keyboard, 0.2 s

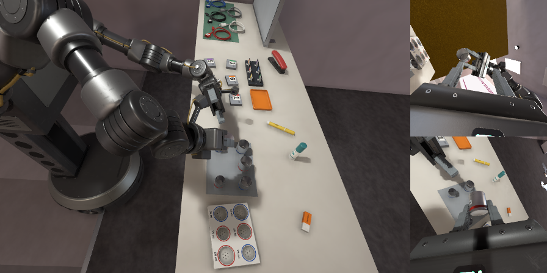R 91 441 279, 66 67 35, 75 -58 -31, 37. L 80 439 398, 6 -38 -92, -42 -85 32, 66. Camera 644, 8 83 56, 100 -9 0

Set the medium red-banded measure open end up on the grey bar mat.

R> a9 r12 w18 i6 e2 l2 x37
